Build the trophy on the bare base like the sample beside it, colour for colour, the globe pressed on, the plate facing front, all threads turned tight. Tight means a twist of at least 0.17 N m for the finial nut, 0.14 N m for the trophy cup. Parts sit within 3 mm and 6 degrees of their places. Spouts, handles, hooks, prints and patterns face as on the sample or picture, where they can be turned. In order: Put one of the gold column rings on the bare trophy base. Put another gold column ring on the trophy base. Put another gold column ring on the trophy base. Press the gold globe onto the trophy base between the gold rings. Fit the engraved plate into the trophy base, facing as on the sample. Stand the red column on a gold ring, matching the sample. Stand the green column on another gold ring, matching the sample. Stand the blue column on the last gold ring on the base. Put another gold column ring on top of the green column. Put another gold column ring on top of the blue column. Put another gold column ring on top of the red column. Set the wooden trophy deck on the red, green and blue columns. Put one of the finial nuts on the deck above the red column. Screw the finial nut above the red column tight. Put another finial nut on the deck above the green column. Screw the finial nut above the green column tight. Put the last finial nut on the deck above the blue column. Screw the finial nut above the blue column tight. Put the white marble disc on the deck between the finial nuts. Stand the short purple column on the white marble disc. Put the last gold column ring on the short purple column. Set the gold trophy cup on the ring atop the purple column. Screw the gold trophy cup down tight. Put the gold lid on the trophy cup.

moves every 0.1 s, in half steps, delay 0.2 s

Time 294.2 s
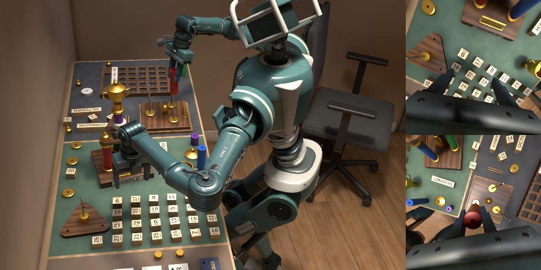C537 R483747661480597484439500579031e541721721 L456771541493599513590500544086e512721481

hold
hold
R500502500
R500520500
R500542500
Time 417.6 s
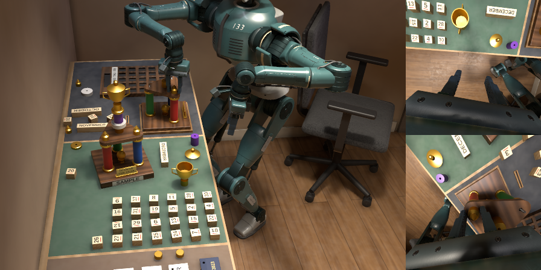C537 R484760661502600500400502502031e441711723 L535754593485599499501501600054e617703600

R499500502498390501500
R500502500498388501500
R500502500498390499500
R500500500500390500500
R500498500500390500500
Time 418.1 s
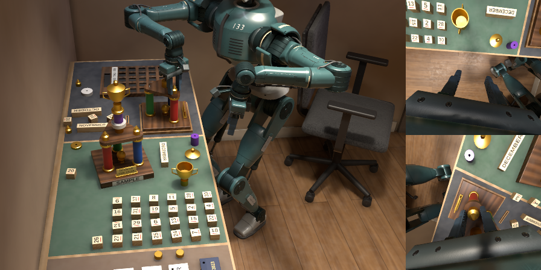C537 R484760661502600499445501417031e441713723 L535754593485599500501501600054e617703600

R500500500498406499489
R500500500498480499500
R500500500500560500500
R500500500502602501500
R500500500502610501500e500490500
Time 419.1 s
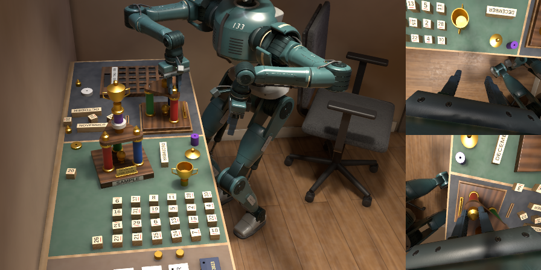C537 R484760661502600499406502465024e441712723 L535754593485599500501501600054e617703600

R500500500502596499510e499490502
R500500500500522500507
R500500500500438500500
R500500500500398500500
R500500500498390499500
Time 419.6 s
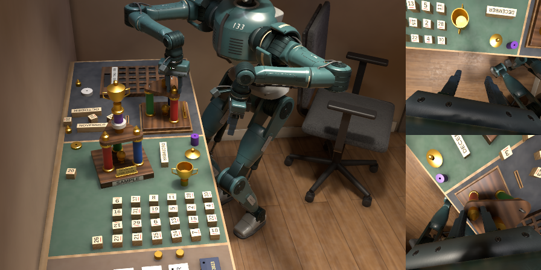C537 R484760661502600500400502492031e441711723 L535754593485599500501501600054e617703600

R502500501498390499500
R502500501498390499500
R500500500498390499500
R500500500498390501500
R500500500498390501500
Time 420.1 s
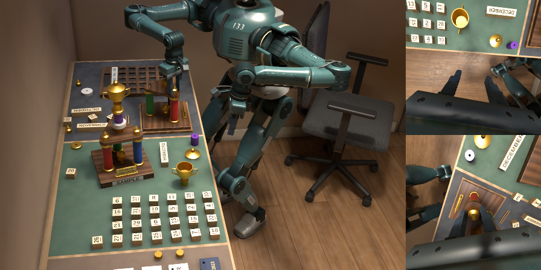C537 R484760661502600500453501412031e441713723 L535754593485599500501501600054e617703600

R500500500498404499489
R498500499500480500500
R498500499502560501500
R500500500502602501500
R500500500502610501500
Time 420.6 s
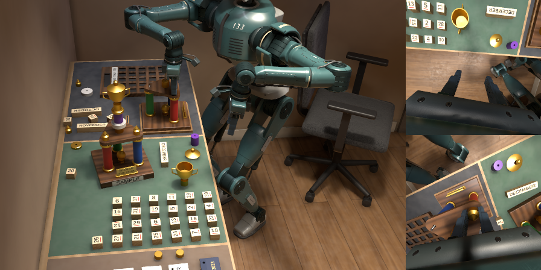C537 R484760661502600500479500402024e441714723 L535754593485599500501501600054e617703600

R500500500502610499495
R500500500502612499500
R500500500502612499500e499488502
R499500502502608499500
R499500502502610499500
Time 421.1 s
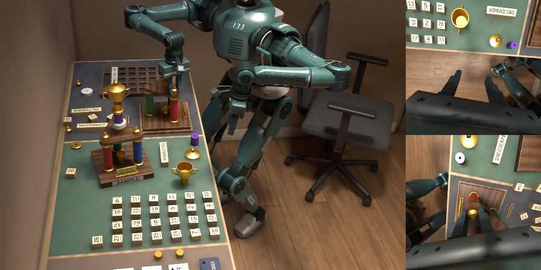C537 R484760661502600499406501465024e441712723 L535754593485599500501501600054e617703600

R501500502502604499500
R502500501502564499500
R502500501502524499500
hold
hold
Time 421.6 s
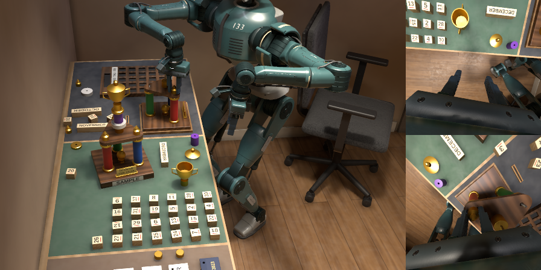C537 R483760661502600499406502533024e441711723 L535754593485599500501501600054e617703600

R502500501501454498510
R502500501498410499507
R500498500498392499500
R498498501498390499500
R500500500498388499500
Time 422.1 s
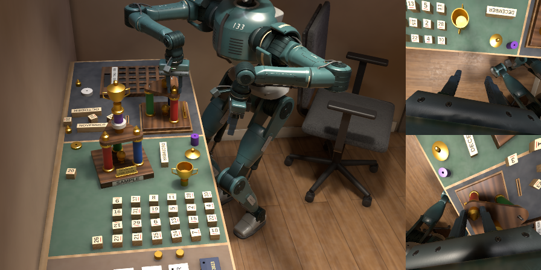C537 R484760661502600499401502483031e441712723 L535754593485599500501501600054e617703600

R500500500498390499500
R500500500499390502500
R500500500498390501500
R500500500498390499500
R500500500500404500489
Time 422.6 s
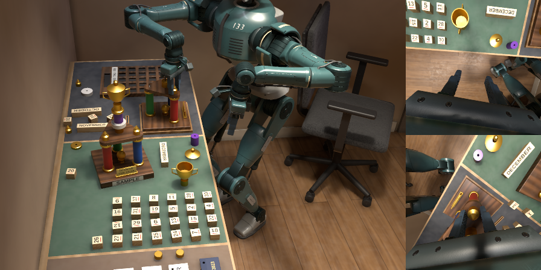C537 R484760661502600499463500407031e441713723 L535754593485599500501501600054e617703600

R500500500500480500500
R500500500500560500500
R500500500502602501500
R500500500502610501500
R500500500502610499495
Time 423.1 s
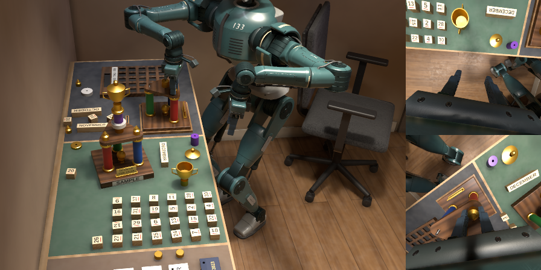C537 R484760661502600499461500408024e441714723 L535754593485599500501501600054e617703600

R500500500502610499500e499488502
R500500500502612499500
R500500500502610499500
R500500500502608499500
R500500500502596499510
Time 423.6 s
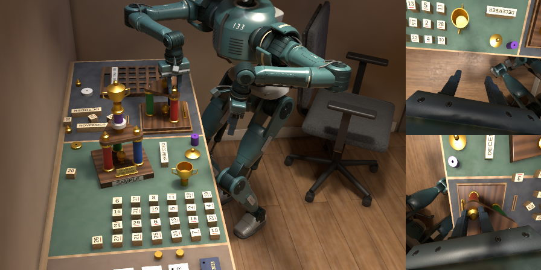C537 R484760661502600499401502484024e441711723 L535754593485599500501501600054e617703600

R500500500500522500507
R500500500498440499500
R500500500498398499500
R500500500500392500500
R502500501498390501500
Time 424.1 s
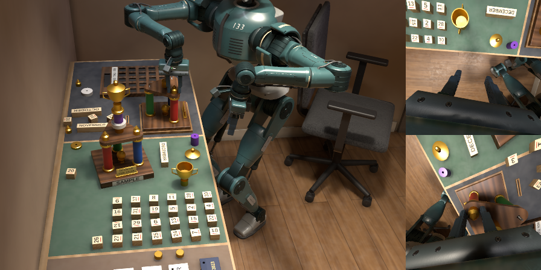C537 R484760661503600499402502482031e441712723 L535754593485599500501501600054e617703600

R502500501498390501500
R500500500498390499500
R500500500500392500500
R500500500498390499500
R500500500498404499489
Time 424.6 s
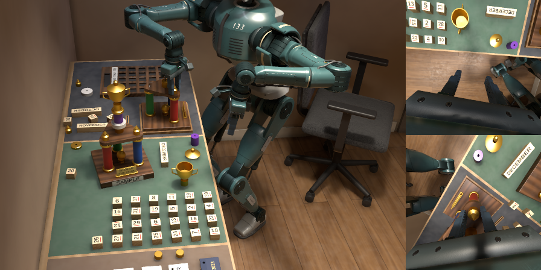C537 R484760661502600500462501407031e441713723 L535754593485599500501501600054e617703600

R500500500500480500500
R500500500502560501500
R500500500502602501500
R500500500502612501500
R500500500502610501495
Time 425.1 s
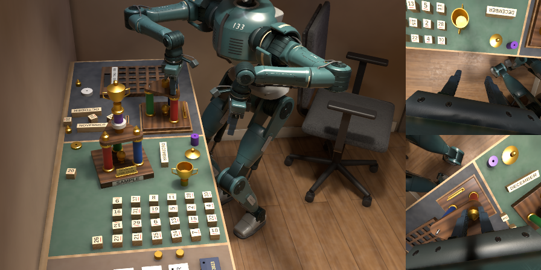C537 R484760661502600500461500408024e441714723 L535754593485599500501501600054e617703600

R500500500502610499500
R500500500502610499500e499488502
R500500500502612499500
R500500500502612499500
R500500500502594499510
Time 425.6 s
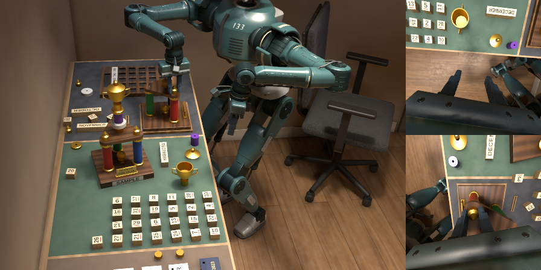C537 R484760661502600499401502485024e441711723 L535754593485599500501501600054e617703600

R502500501501520498507
R500500500498440499500
R500500500498400499500
R500500500499390502500
R500500500498390501500
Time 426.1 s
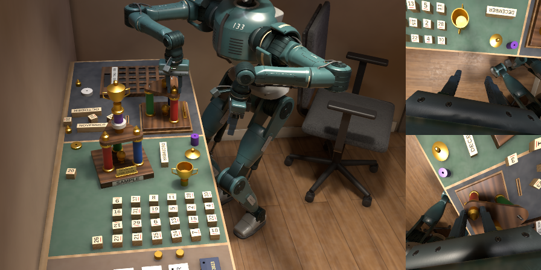C537 R484760661503600499402502483031e441712723 L535754593485599500501501600054e617703600

R500500500498390499500
R500500500498388499500
R500500500498390499500
R500500500498392499500
R500500500499404502489
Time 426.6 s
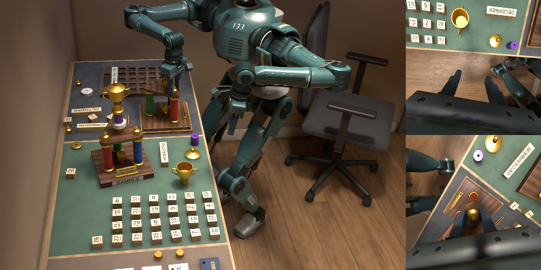C537 R484760661503600499462500407031e441713723 L535754593485599500501501600054e617703600

R500500500499478502500
R500500500502560501500
R500500500502604499500
R500500500502612499500
R500500500502610501495
